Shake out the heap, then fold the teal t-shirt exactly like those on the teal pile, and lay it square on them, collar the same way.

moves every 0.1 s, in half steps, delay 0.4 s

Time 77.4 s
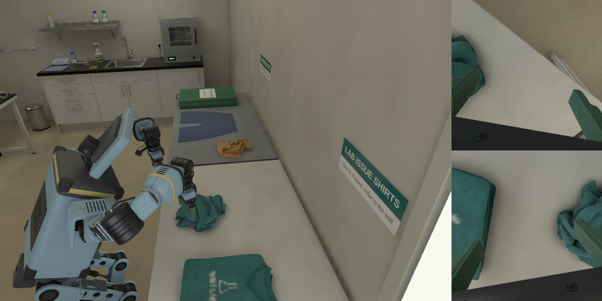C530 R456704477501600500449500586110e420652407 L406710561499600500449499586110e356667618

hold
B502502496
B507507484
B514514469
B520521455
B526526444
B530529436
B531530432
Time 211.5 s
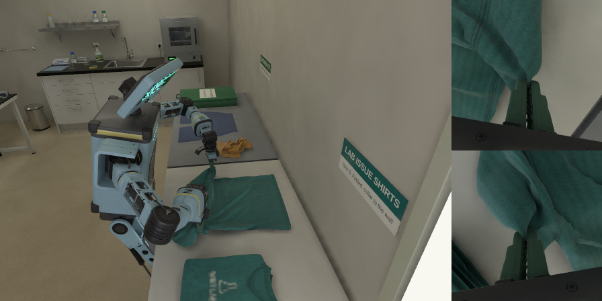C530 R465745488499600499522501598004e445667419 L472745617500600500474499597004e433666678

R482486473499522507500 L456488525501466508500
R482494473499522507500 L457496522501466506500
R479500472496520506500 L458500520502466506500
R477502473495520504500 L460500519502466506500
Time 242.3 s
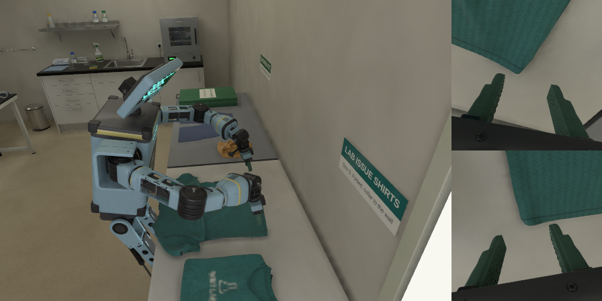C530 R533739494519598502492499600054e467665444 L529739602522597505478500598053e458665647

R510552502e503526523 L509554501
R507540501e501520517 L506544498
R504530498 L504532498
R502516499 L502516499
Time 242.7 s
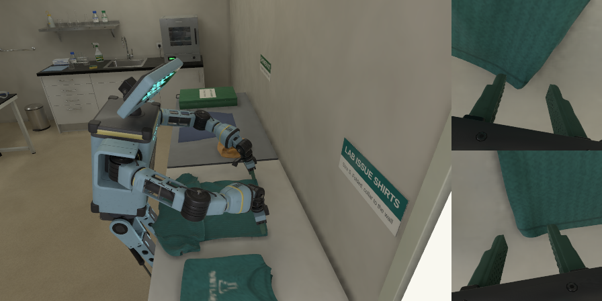C530 R538754494520598502492499600050e469673450 L534754602523597505477500597050e460674639

R500504500
hold
hold
hold
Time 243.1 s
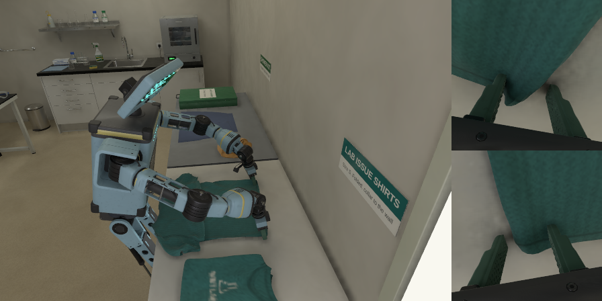C530 R539762494520598502492499600050e469678455 L535762601524597505478500597050e460680634

R501502502500500500490 L498506501500500500490
R502502504500500500480 L499506498502500499480
R500502504 L499506498503500501500
R499502503500500500490 L498506501503500501485
L498506501
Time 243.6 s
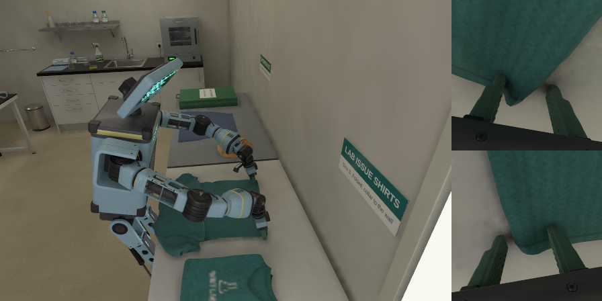C530 R539762495521598502492499600050e469678455 L535762601524597504478501597050e460680634

R501502502498500501490 L498506501501500502490
L499506498
R501502502498500501494 L500506500503500501495
R502502504500500500494 L499506498503500501495
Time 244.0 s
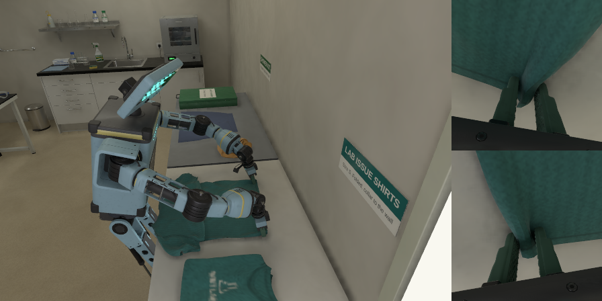C530 R539762496521598503492499600021e469678455 L535762600525597505478501598020e460680634

hold
R501502502
hold
R500502500500500500490 L498506501
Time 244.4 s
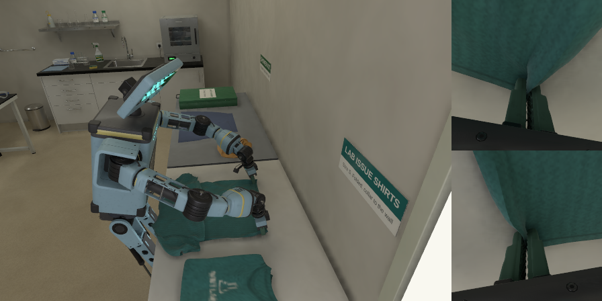C530 R539762496520598502492499600005e470678456 L535762600524597505478501598004e460680633

hold
hold
R500486500499500498500 L498490501500502500500
R501468502 L498470501500504500500
R502444504500500496500 L499444503501508497500
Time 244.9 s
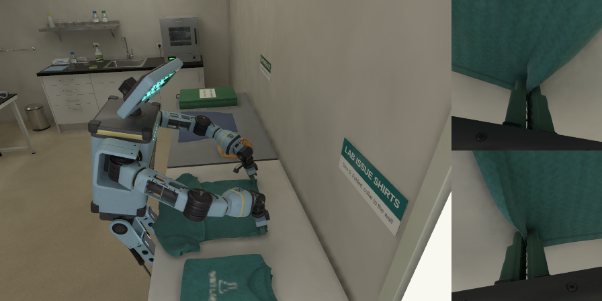C530 R539762497521598503492499600004e470678456 L535762600524597505478500598004e461680633

R502430504500500496500 L497428503501510497500
R499426503500500496500 L497422503501508497500
R500426504e501458482 L498424505499506498500
R500426504499500498500 L498424505500504500500
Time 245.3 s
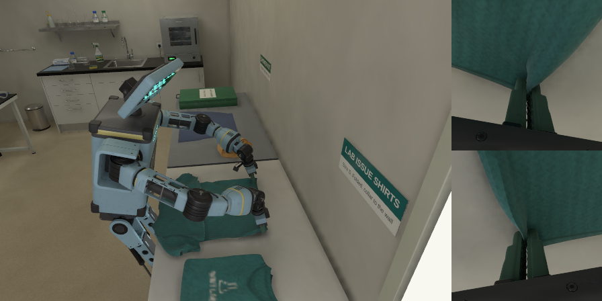C530 R539757497522598503492499600004e470676454 L535757599525597505480500598004e461678635

R498424505498500496500 L496424506500504500500
R499424507500500496500 L495424504501506497500
R498426505 L494424507
R497426508499500498500 L494424507499504498500
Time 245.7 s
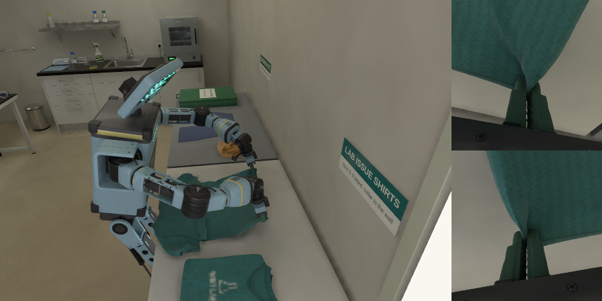C530 R539741498525597503492499600004e469668449 L535741601527596503486501599004e460669643

R497424508498500496500e499460494 L494426507
R499424507e498460496 L494426507502502499500
R496426506501500497500e499464498 L494426507501502497500
R496432506 L494432507
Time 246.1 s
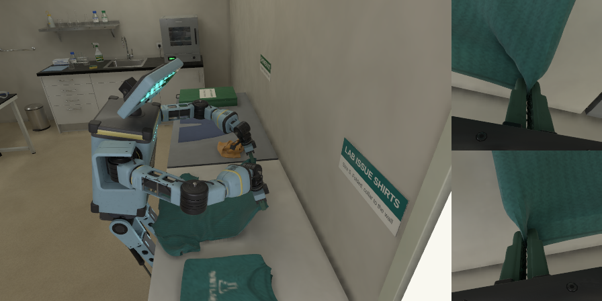C530 R539723499528596503492499600004e469661446 L534723602529596503489500599004e459660648

R496444506 L492444508
R498456505 L496456506
R500468504 L498468505500502500500
R501484502 L499484503
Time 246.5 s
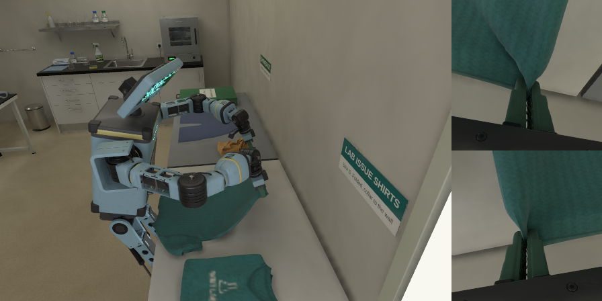C530 R538707501530595503492499600004e469653445 L532707603531595502491500600004e457652652

R500494500
hold
R500500500499500498500 L500500500
hold
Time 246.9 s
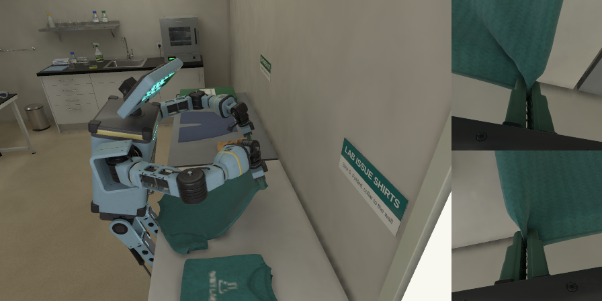C530 R538698502530595503491499600004e469648445 L531698604530595502492501600004e456647653

hold
hold
hold
hold
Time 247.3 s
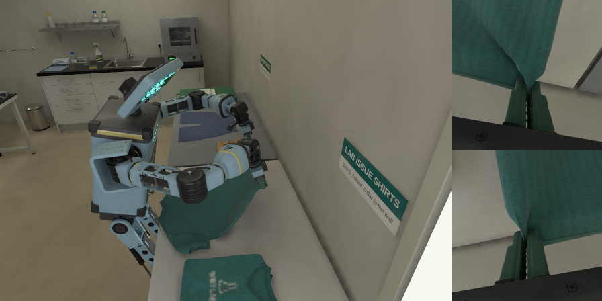C530 R537697503531595503491500600004e469648445 L532698604530595502492501600004e456647654

R509512501 L509512501501500497500
R518526501500500496500 L518526501502500495500
R529542501501500493500 L527542502501500493500
R536550502501500491500 L534548503501500491500
R536554504501500491500 L536554502501500491500
R536554504501500491500e506522515 L536554502502500490500
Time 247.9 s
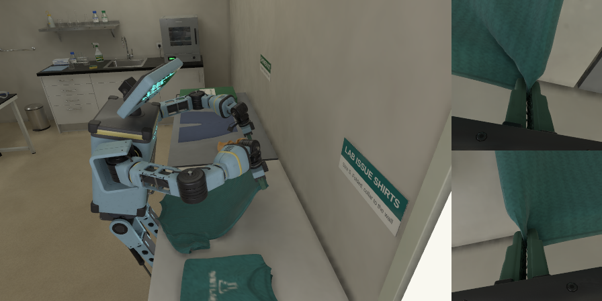C530 R539699503531595503491500600004e469649446 L533699604532595503492500600004e456647653

R536554502502500488500e507522517 L534554503502500490500
R536554502502500488500 L534554503502500488500
R534556503501500491500 L534554503502500488500
R534558503501500491500 L534558503501500491500
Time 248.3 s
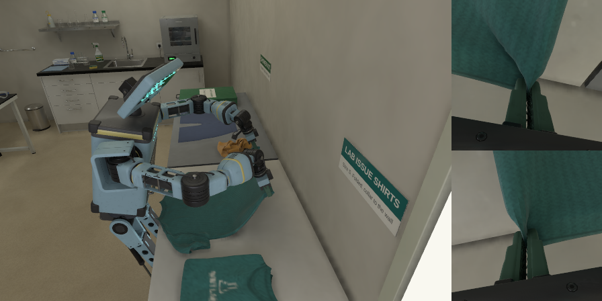C530 R546710503537593503492500600004e470654448 L540710605538593503492500600004e458653651

R534556503502500488500 L534556503501500491500
R532556504502500488500 L532556504502500488500
R531556502501500491500 L531558502502500488500
R532556504501500491500 L531558502501500491500
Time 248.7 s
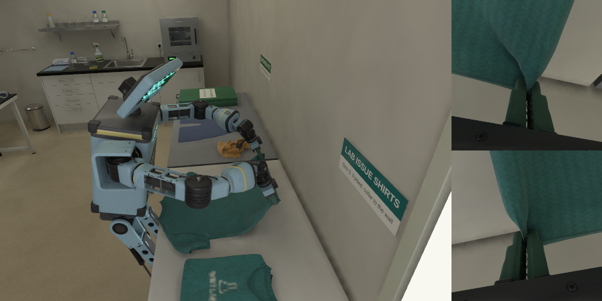C530 R554723503543590504492500600004e472660453 L547723605544590504491499600004e460660646

R532556504502500488500e505528533 L531558502501500491500
R529558503502500488500e503530533 L529558503500500489500
R529556503501500491500e501536539 L529556503502500488500
R528556505501500491500e502538545 L529558503502498490500
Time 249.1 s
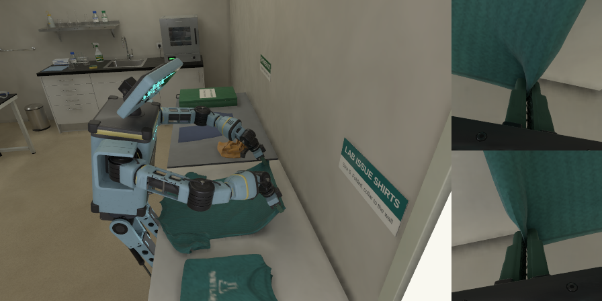C530 R561735504550587504492500600004e473668458 L555735606551586505492499600004e461667640

R526550504501500491500 L527554502501500491500
R522544501501500491500 L522544501501500491500
R519534503501502493500 L518534501
R512526502500500496500 L512526502500500496500
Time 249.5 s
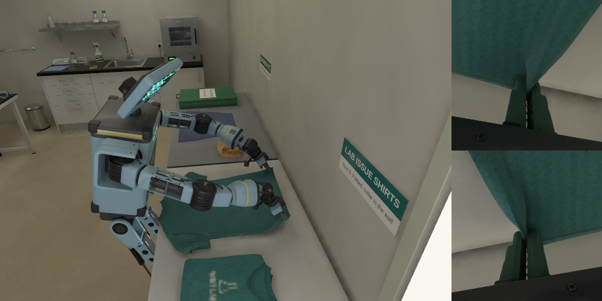C530 R568748504556583505492500600004e474675466 L561748606557582505491499600004e462676631

R506512499 L504514500
L501506502
hold
hold
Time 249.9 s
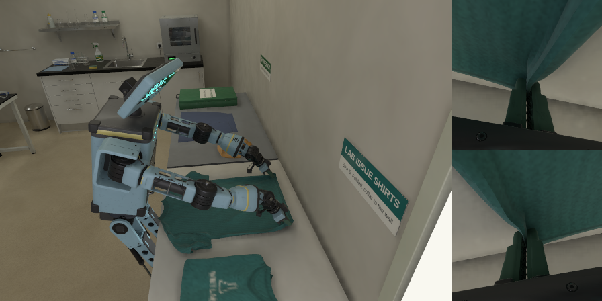C530 R572757505561579505492500600004e473683476 L566757606561579505491500600004e462684616

hold
hold
hold
hold
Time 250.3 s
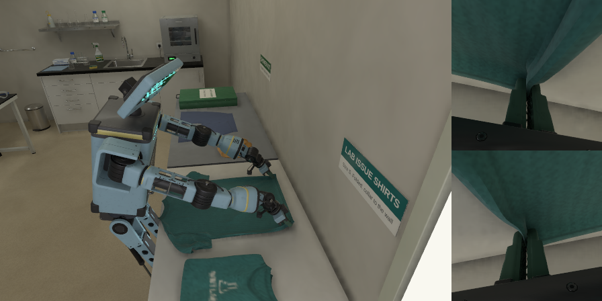C530 R573758505561579505492500600004e473684478 L566758607562578505491500600004e462685611

hold
hold
hold
R500500500502500499516
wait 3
R500502500498500501520
hold
hold
